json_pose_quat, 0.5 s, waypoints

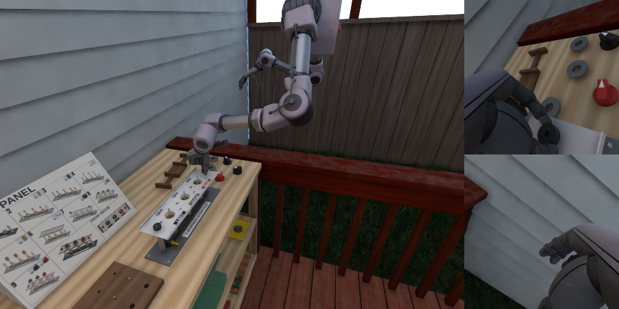R 399 -330 286, 0 0 -100, 100 0 0, 96, tips 15 -12 123, 26 105 124, 5 106 125, -16 106 122, -40 102 103. L 363 431 128, -1 2 -100, -77 64 2, 10, tips 15 -28 124, 22 -63 125, 5 -44 63, -12 -42 56, -28 -40 51. Base. Camera -87 1185 686, 33 -80 -49, -93 -36 -4
{"right": {"position": [0.399, -0.330, 0.286], "rotation": [0.002, -0.706, -0.708, 0.001], "gripper": 0.096, "thumb": [0.015, -0.012, 0.123], "index": [0.026, 0.105, 0.124], "middle": [0.005, 0.106, 0.125], "ring": [-0.016, 0.106, 0.122], "little": [-0.040, 0.102, 0.103]}, "left": {"position": [0.363, 0.431, 0.128], "rotation": [0.001, 0.425, -0.905, -0.009], "gripper": 0.010, "thumb": [0.015, -0.028, 0.124], "index": [0.022, -0.063, 0.125], "middle": [0.005, -0.044, 0.063], "ring": [-0.012, -0.042, 0.056], "little": [-0.028, -0.040, 0.051]}, "base": [0.000, 0.000, 0.000]}

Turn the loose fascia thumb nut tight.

{"left": {"position": [0.364, 0.425, 0.128], "rotation": [0.000, -0.131, -0.991, 0.000], "gripper": 0.000, "thumb": [0.017, -0.041, 0.121], "index": [0.021, -0.052, 0.122], "middle": [0.005, -0.045, 0.063], "little": [-0.027, -0.039, 0.052]}}
